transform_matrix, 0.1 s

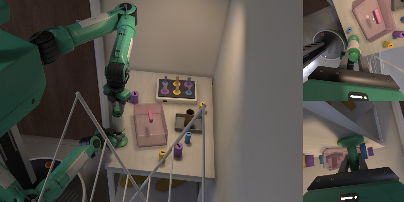R 417 287 54, 12 87 -48, -99 14 1, 29. L 416 282 231, 0 -1 -100, 100 -6 0, 31. Base. Camera 1033 -545 1334, -33 61 -72, 86 51 3
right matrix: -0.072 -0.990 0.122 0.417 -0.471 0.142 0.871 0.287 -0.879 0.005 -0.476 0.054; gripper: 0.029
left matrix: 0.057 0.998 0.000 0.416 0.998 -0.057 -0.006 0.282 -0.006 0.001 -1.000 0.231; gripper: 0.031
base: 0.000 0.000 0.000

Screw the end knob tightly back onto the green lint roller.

right matrix: -0.070 -0.990 0.123 0.417 -0.471 0.141 0.871 0.287 -0.879 0.003 -0.476 0.054; gripper: 0.001
left matrix: 0.512 0.859 0.005 0.416 0.859 -0.512 -0.009 0.283 -0.005 0.009 -1.000 0.230; gripper: 0.001
